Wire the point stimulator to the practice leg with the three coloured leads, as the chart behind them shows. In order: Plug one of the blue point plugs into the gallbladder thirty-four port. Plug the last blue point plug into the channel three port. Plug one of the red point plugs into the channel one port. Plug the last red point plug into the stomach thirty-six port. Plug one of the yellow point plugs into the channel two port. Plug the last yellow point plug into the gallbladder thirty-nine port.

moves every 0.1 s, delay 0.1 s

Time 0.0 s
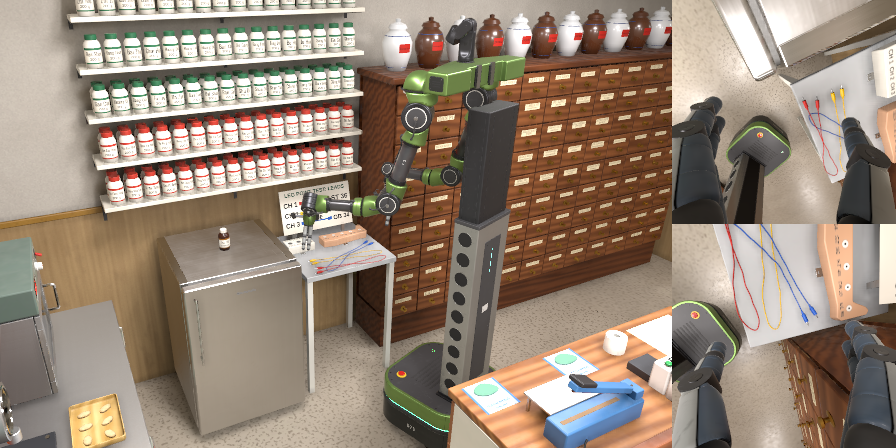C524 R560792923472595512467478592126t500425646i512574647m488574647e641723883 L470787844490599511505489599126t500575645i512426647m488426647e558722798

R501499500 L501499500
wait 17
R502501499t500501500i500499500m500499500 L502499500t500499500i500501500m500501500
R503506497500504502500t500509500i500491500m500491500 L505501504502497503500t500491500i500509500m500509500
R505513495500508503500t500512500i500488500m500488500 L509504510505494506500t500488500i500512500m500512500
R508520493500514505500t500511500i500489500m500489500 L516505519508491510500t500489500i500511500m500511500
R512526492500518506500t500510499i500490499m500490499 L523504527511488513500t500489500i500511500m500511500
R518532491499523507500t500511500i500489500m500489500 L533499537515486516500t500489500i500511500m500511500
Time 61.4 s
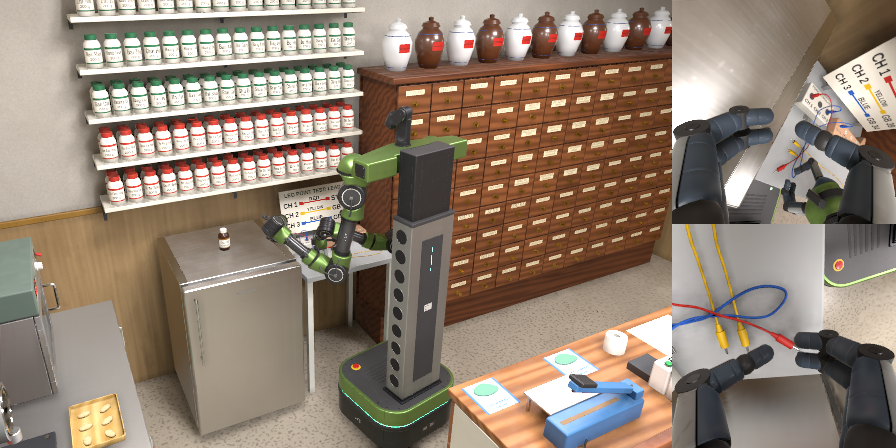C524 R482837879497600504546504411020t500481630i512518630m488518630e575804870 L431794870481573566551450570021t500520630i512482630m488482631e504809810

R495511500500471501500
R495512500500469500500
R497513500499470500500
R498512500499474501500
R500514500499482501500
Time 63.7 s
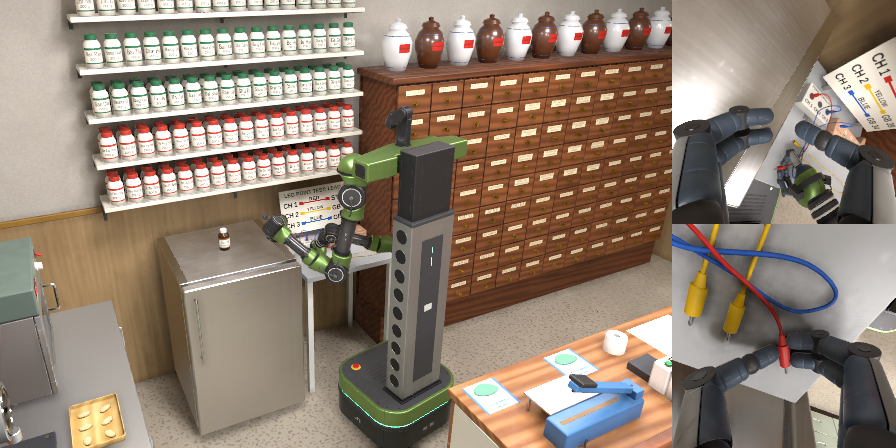C524 R479847879495600501585505448008t500486629i512510630m488513630e582807872 L431794870481573566551450570021t500520630i512482630m488482631e504809810

Rt500514491i500492495m500488494
R502502500t500515491i500491495m500488494
R502498500t500513492
R502492500t500512493i500490495
R502486500501500500500
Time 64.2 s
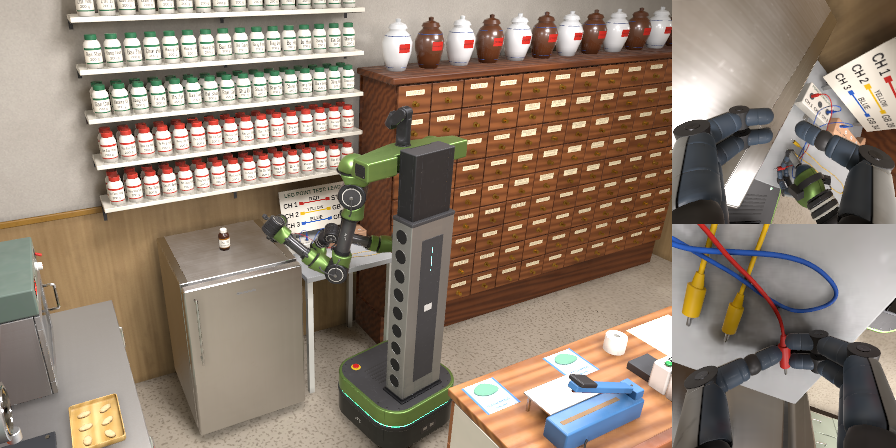C524 R479848879495600501585504448004t500490627i512510629m488511630e582807872 L431794870481573566551450570021t500520630i512482630m488482631e504809810

R502479501504499503500
R502473501508496507500
R506469506514494511500
R509464513520492515500
R513462524526492515500
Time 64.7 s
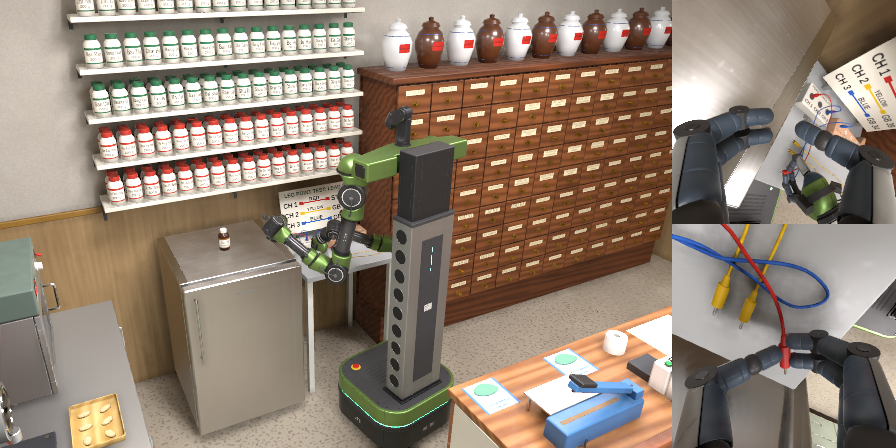C524 R480838880487599511587517453003t500490627i512510630m488511630e588808871 L431794870481573566551450570021t500520630i512482630m488482631e504809810

R517465535530492514500
R520470543533493512500
R522475547534493510500
R522478548535493507500
R522481549536493504500t500510494i500489493m500488493
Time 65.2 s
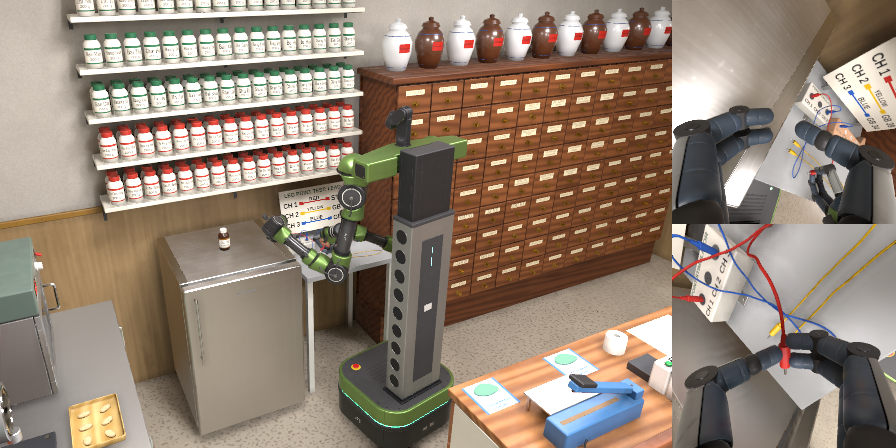C524 R487824897467581549585548478003t500490627i512510630m488511630e605811873 L431794870481573566551450570021t500520630i512482630m488482631e504809810

R521485549536493502500t500512493i500489494
R521490549536493499500
R521495549536493496500
R521500550535493494500
R521503550535493491500
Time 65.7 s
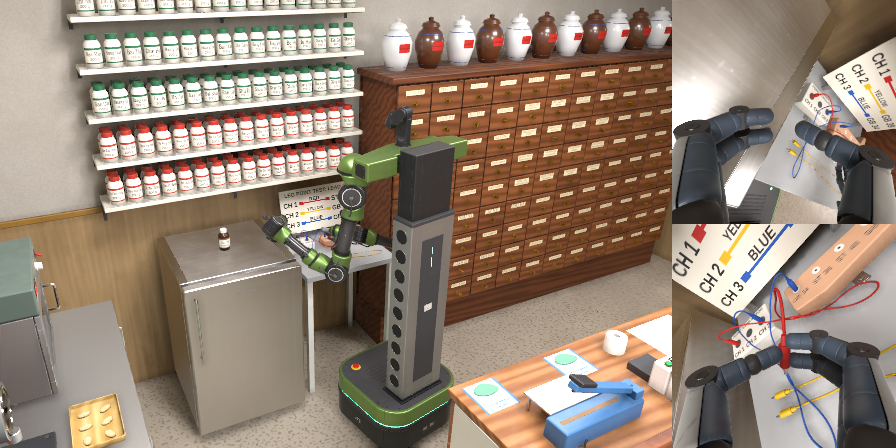C524 R494818917460551576585552510003t500490627i512510630m488511630e617811873 L431794870481573566551450570021t500520630i512482630m488482631e504809810

R522505551534492490500
R520508551533491487500
R516510552531490486500
R509510551528489485500
R502510548524489486500
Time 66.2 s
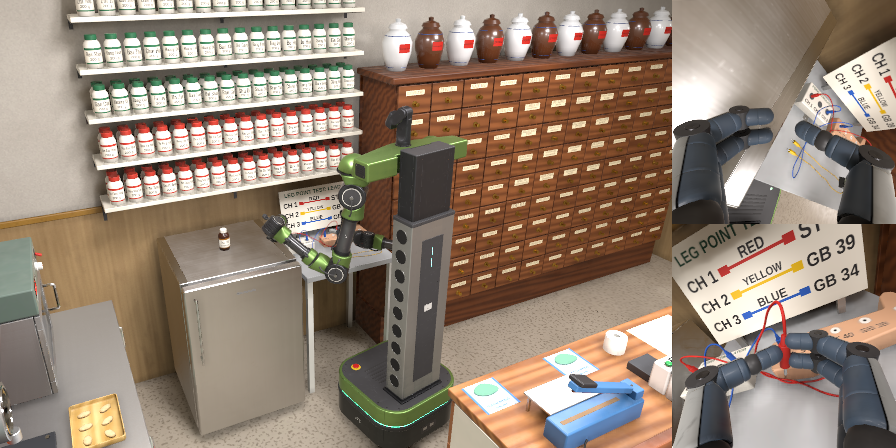C524 R502820939455516588588524541003t500490627i512510630m488511630e624810868 L431794870481573566551450570021t500520630i512482630m488482631e504809810

R496510541520488487500
R492510532516489489500
R490509524511491492500
R491506518506494495500
R493504512
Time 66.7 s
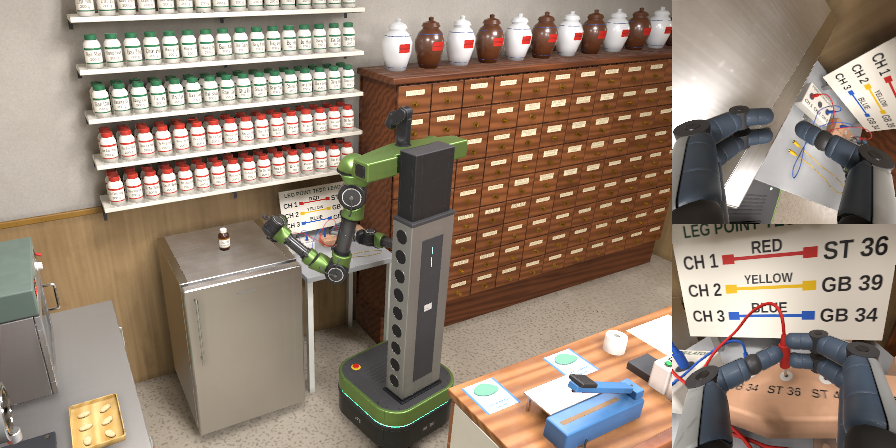C524 R500824956442500582581494558003t500490627i512510630m488511630e615811869 L431794870481573566551450570021t500520630i512482630m488482631e504809810

hold
hold
hold
hold
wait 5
R500504499500500503500
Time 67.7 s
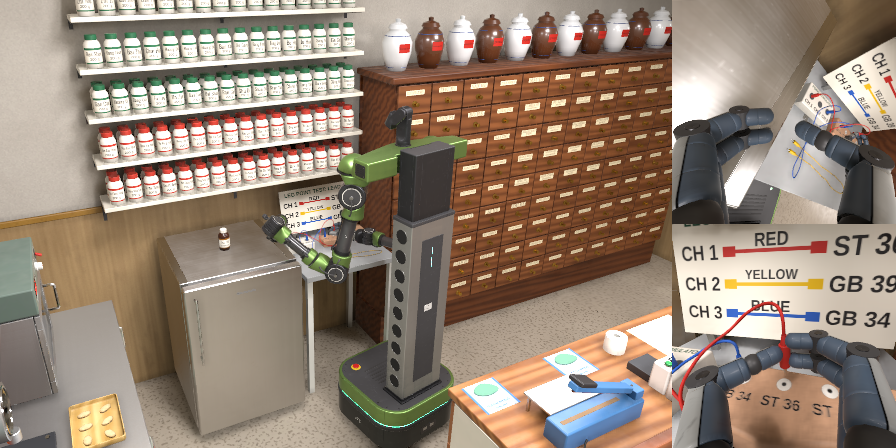C524 R498825959440500580580491560003t500490627i512510630m488511630e612811871 L431794870481573566551450570021t500520630i512482630m488482631e504809810

R501508499500500506500
R501510499
R502509499
R501507499501500501500
R501506499
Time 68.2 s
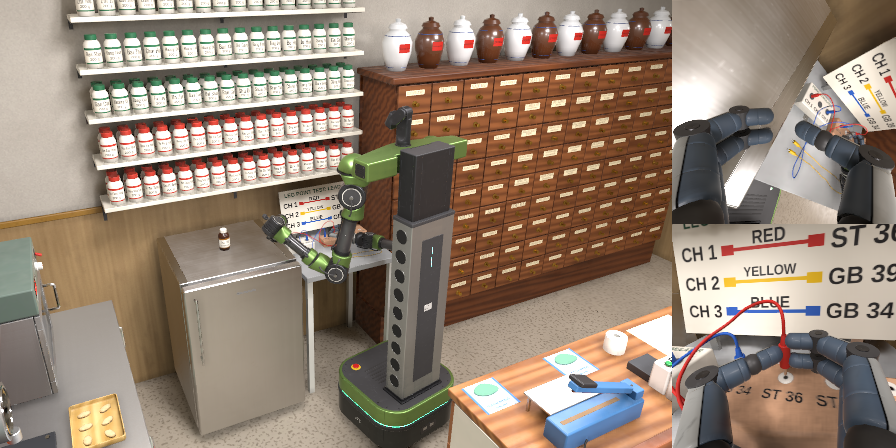C524 R498828959440497580580495560003t500490627i512510630m488511630e612811871 L431794870481573566551450570021t500520630i512482630m488482631e504809810

R501507500
R501507500
R501508499
R502509499
R502511499
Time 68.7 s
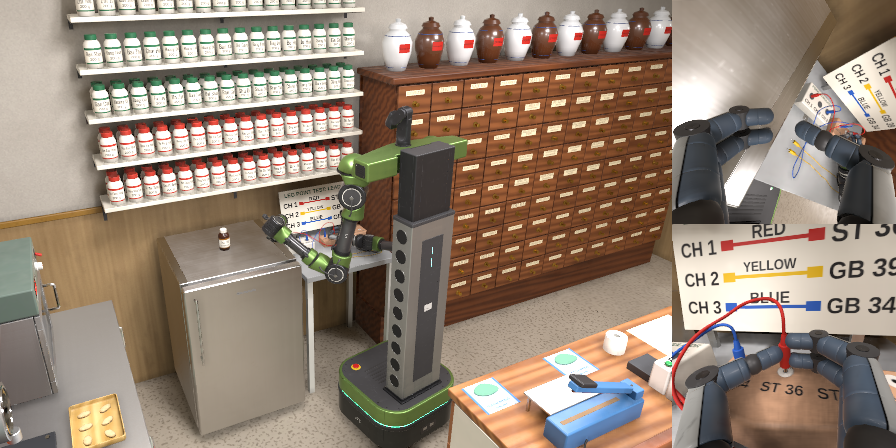C524 R498831958440496580580495560003t500490627i512510630m488511630e611811872 L431794870481573566551450570021t500520630i512482630m488482631e504809810

R502512499
R501513499
R502513499
R502511499
R502509499
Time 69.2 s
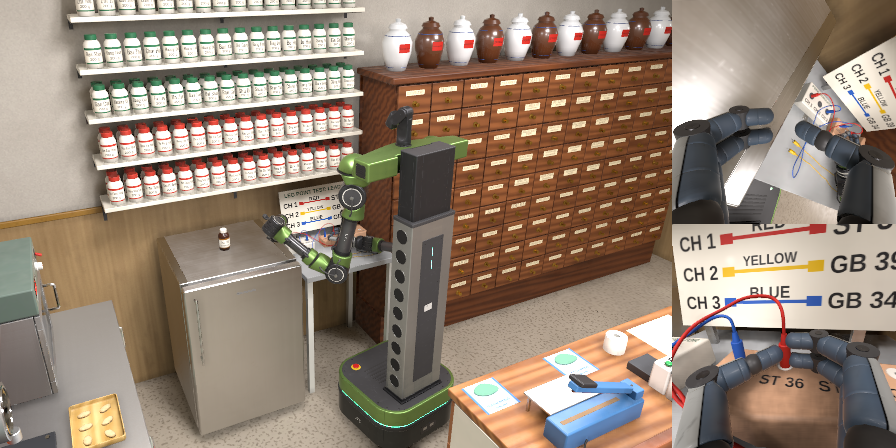C524 R498833958440496580580494560003t500490627i512510630m488511630e610811872 L432794870481573566551450570021t500520630i512482630m488482631e504809810

R502505499
R502501499
R502500499
hold
R502500499
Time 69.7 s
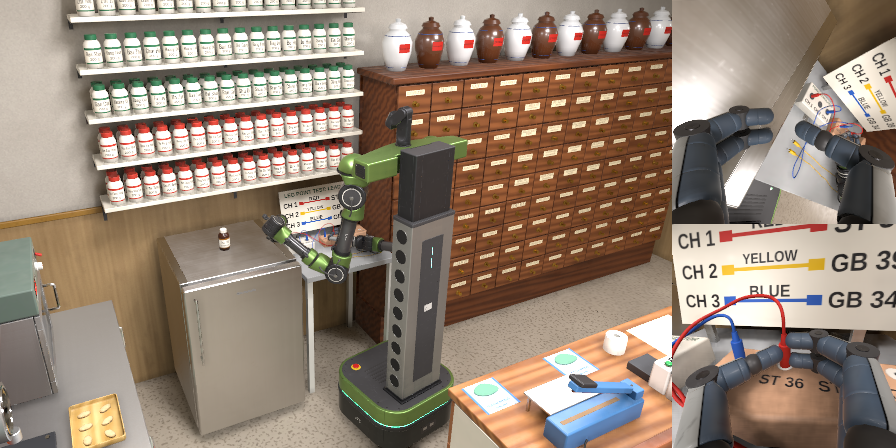C524 R498833959440497580580494560003t500490627i512510630m488511630e611811872 L431794870481573566551450570021t500520630i512482630m488482631e504810810

hold
hold
hold
R501499500500500500500
hold
hold
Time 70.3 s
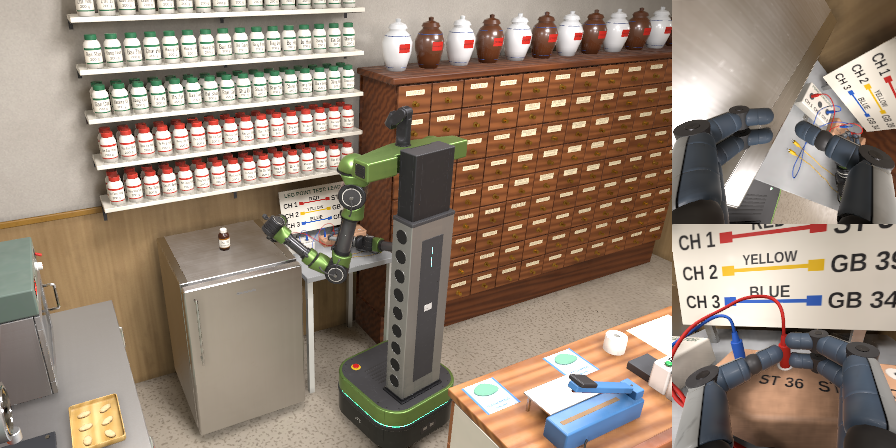C524 R498833959440497580580494560003t500490627i512510630m488511630e611811872 L431794870481573566551450570021t500520630i512482630m488482631e504809810

hold
R502500499t500511493i500490494m500488494
R502500498t500505497i500496497m500494497
Rt500496501i500504499m500503499
R502500497t500491503i500508501m500507500
R506499493t500490503i500508501m500507500
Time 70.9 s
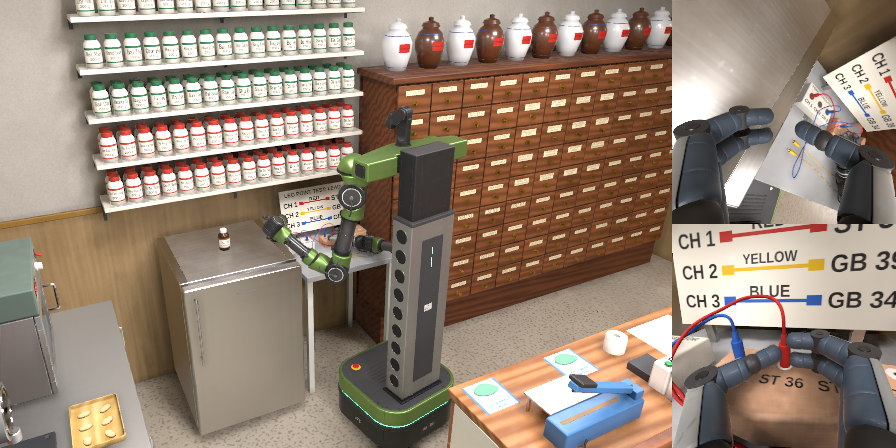C524 R498833958440497580580494560007t500488627i512512630m488513631e611811872 L431794870481573566551450570021t500520630i512482630m488482631e504809810

R510497487499501501500i500506501m500506500
R514491481496503502500t500497500m500505500
R514484476492507504500i500501500
R507478469486509507500m500500501
R499477463481510509500t500501500m500498500
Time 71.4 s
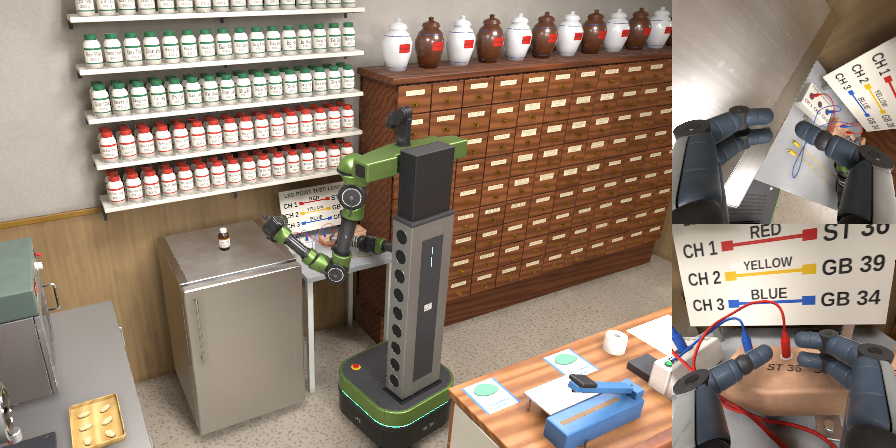C524 R503829950445502584584502555022t500480629i512519631m488520631e619810867 L431794870481573566551450570021t500520630i512482630m488482631e504809810

R489477458476510510500
R484479456472510511500
R481480455470510511500
R481482457468510512500
R481485458468510511500
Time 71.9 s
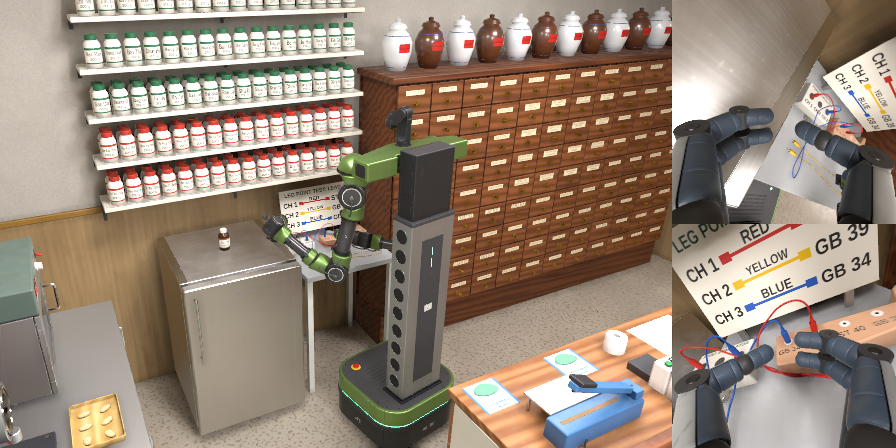C524 R497821934455525586588530537020t500481629i512519631m488518631e621810869 L431794870481573566551450570021t500520630i512482630m488482631e504809810

R482489460467511510500
R483493462467511509500
R483497463466512508500
R484501465466513506500
R484503466467514505500
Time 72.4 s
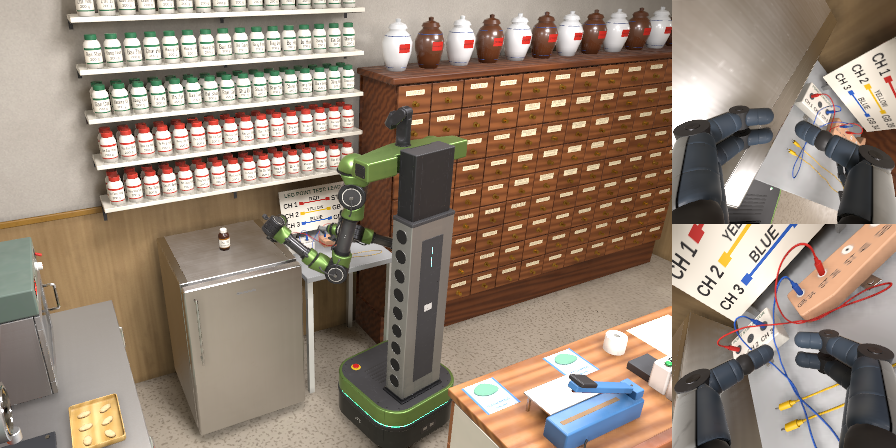C524 R489819917462558572585553502020t500481629i512519631m488518631e612811873 L431794870481573566551450570021t500520630i512482630m488482631e504809810

R485506468467515504500
R485507469468516503500
R486509470468517501500
R486510471469518500500
R487512473470520498500
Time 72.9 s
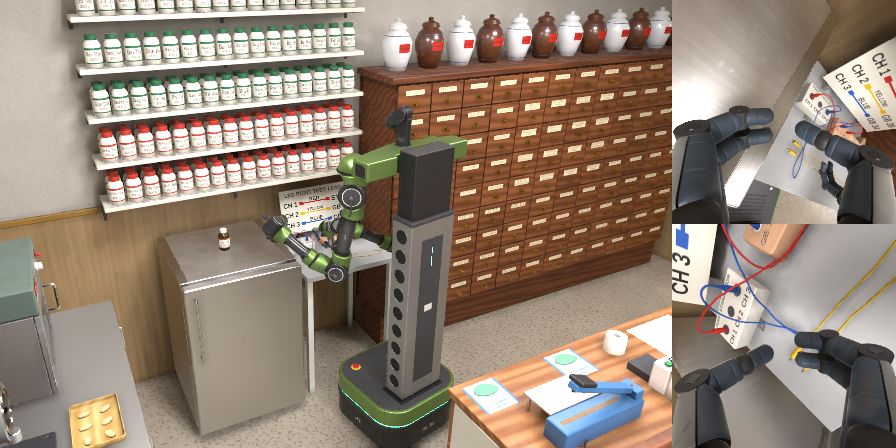C524 R483823903472585544577547458020t500481629i512519631m488518631e596810873 L431794870481573566551450570021t500520630i512482630m488482631e504809810

R487513475471522497500
R489515479474523495500
R491517483477522493500
R495517489482520492500
R497516494486517492500
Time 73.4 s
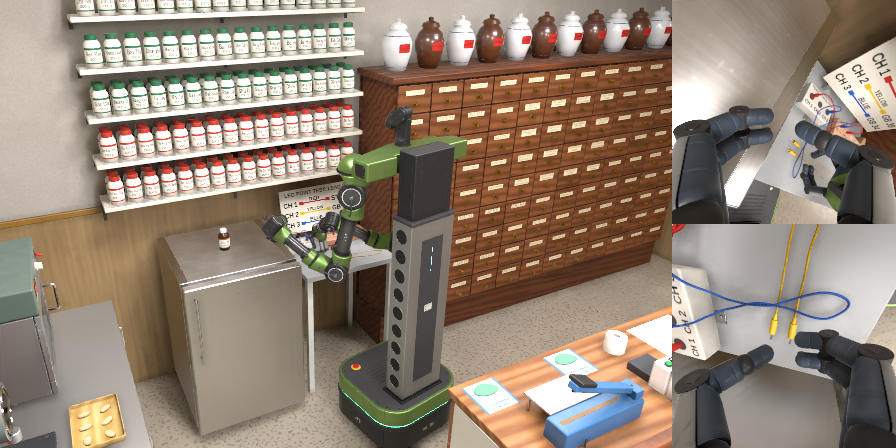C524 R478831893489599512557516420020t500481629i512519631m488518631e576805872 L431794870481573566551450570021t500520630i512482630m488482631e504809810

R499512498490513494500
R500509499493510495500
hold
hold
hold
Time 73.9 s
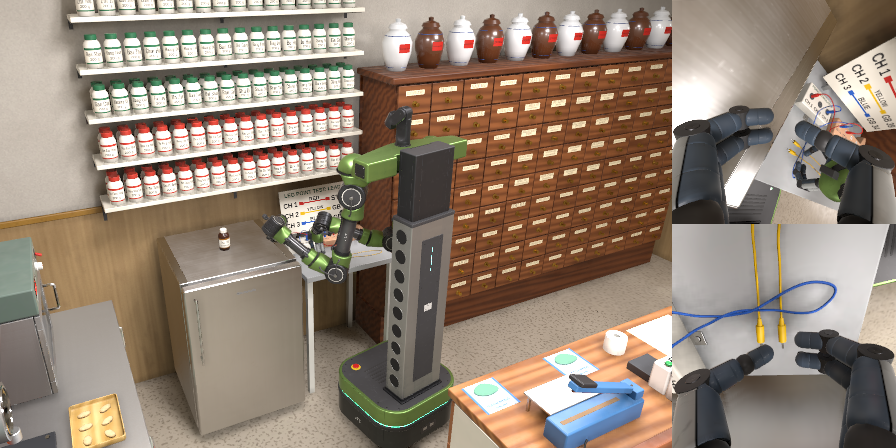C524 R477834892497600503546504412020t500481629i512519631m488518631e571803873 L431794870481573566551450570021t500520630i512482630m488482631e504809810

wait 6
R501504501
R501509501499500500500
R501514501499501500500
R501517501
R501520501
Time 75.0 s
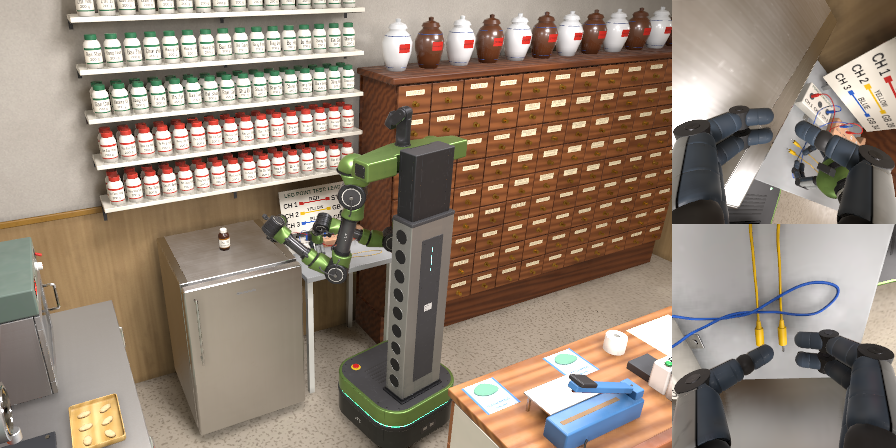C524 R477837892497600503546504411020t500481629i512519631m488518631e571803873 L431794870481573566551450570021t500520630i512482630m488482631e504809810

R501522501
R501521500
R501519500
R501514500
R502511500
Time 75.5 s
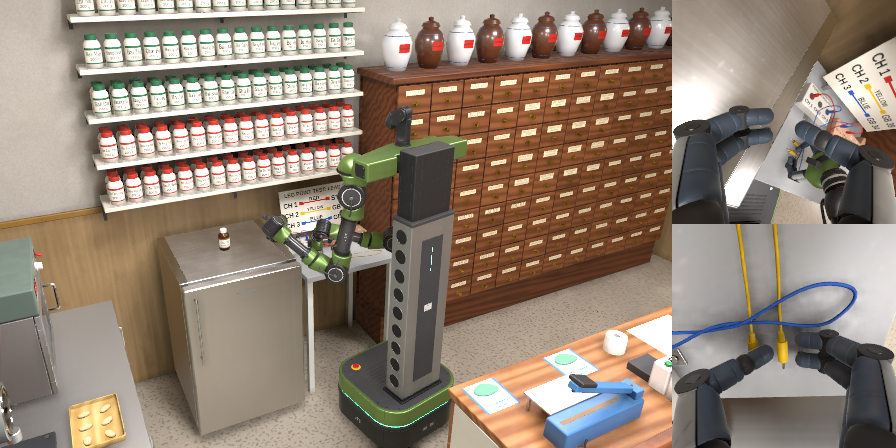C524 R477846892497600503546504411020t500481629i512519631m488518631e572803874 L431794870481573566551450570021t500520630i512482630m488482631e504809810

hold
hold
Rt500499501i500500501
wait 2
Rt500504501i500496501m500495501
hold
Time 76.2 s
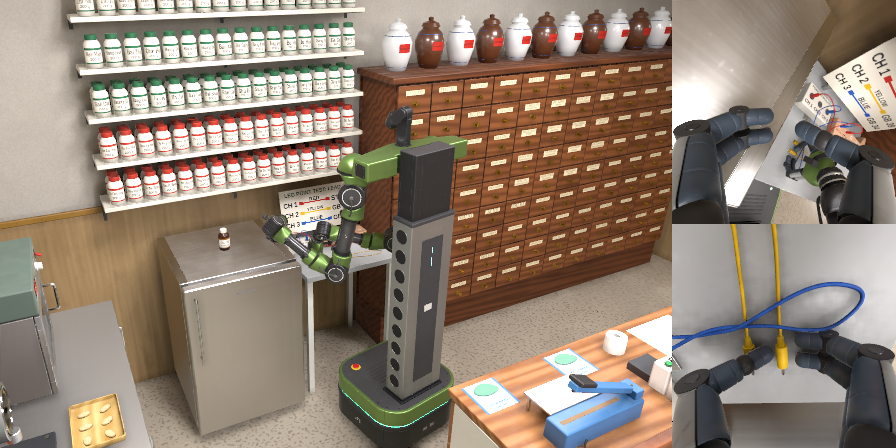C524 R477847892497600503546504411020t500481629i512518630m488518630e573803874 L431794870481573566551450570021t500520630i512482630m488482631e504809810

Ri500496501
Rt500504501i500495501m500495500
Rt500504501m500495500
Rt500504501i500495500m500495500
Rt500499501i500495500m500501500
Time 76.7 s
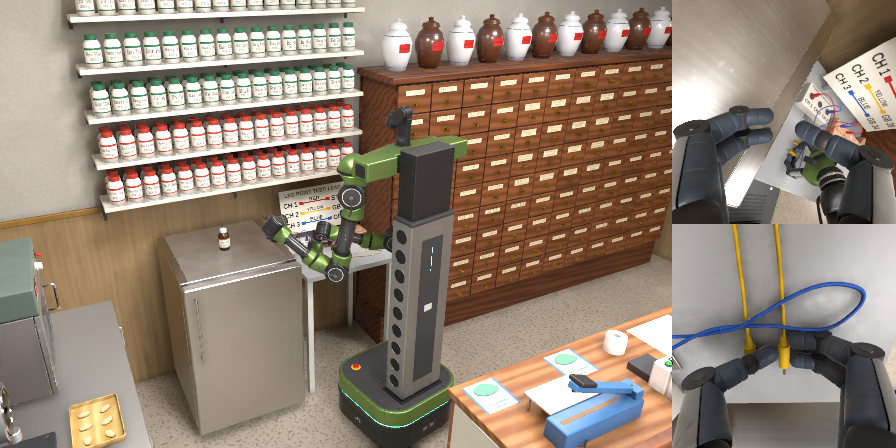C524 R477847893497600503546504411007t500487629i512512630m488511631e572803874 L431794870481573566551450570021t500520630i512482630m488482631e504809810

R502505499t500502499i500498499m500498499
Rt500508495i500495497m500493496
Rt500514491i500490494m500488494
R502502499t500515490i500489494m500487493
R502498500t500514491m500488494
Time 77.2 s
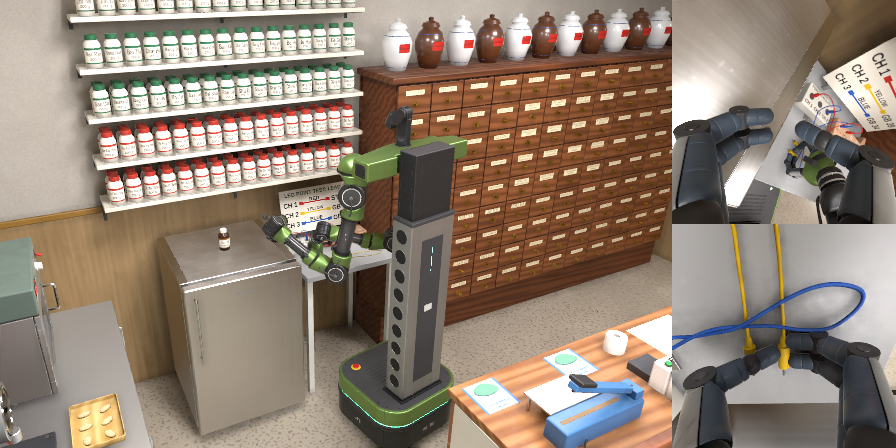C524 R477848892497600503546504411004t500489627i512510629m488510630e573803874 L431794870481573566551450570021t500520630i512482630m488482631e504809810

R502493500
R501487500t500513492
R501482500503498502500
R501480500507494504500
R501478500512489506500
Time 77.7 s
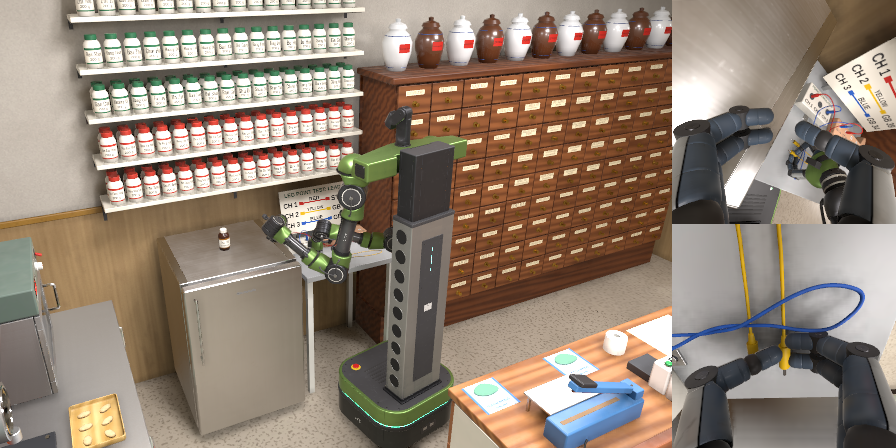C524 R477844893496600504547505412003t500490627i512510630m488510630e573804873 L431794870481573566551450570021t500520630i512482630m488482631e504809810

R500475502517485507500
R498472504521482507500
R496470507525481506500
R494470510527481504500
R491471514529482502500
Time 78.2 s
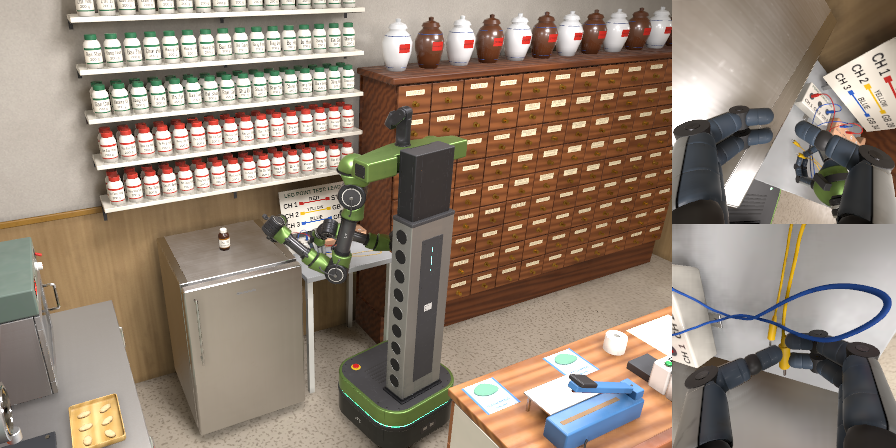C524 R476834894485595525562529427003t500490627i512510630m488511630e579806871 L431794870481573566551450570021t500520630i512482630m488482631e504809810

R489474517530483500500
R487477519531485498500
R486480521531486496500
R485483522531487494500
R484486524531488491500
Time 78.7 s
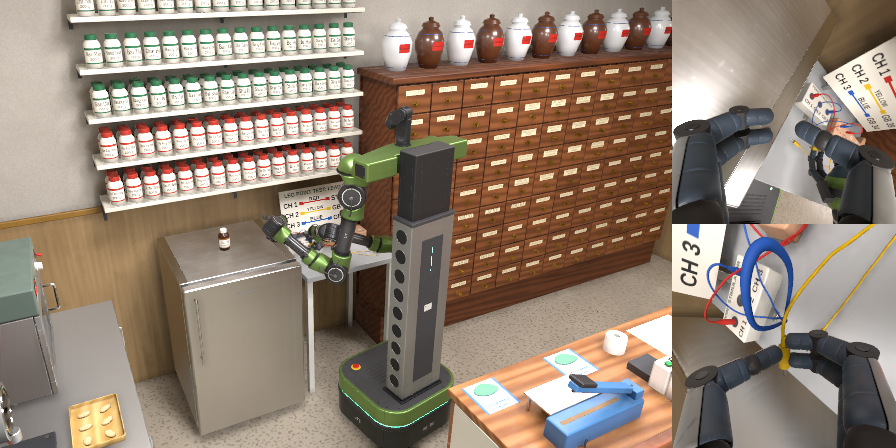C524 R471823902475577559577553463003t500490627i512510630m488511631e582807870 L431794870481573566551450570021t500520630i512482630m488482631e504809810

R484490525531489489500
R484494525530490488500
R484498525530490486500
R484503525529491485500
R485505526529491484500
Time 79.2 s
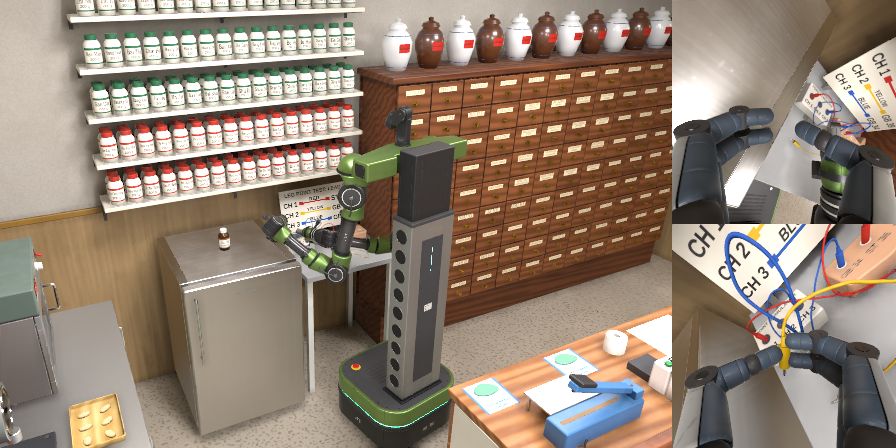C524 R463818913474549583588547500003t500490627i512510630m488511631e579806871 L431794870481573566551450570021t500520630i512482630m488482631e504809810

R486507527528491483500
R487508527527491482500
R488509527526491482500
R489509526524492483500
R491508523521492484500
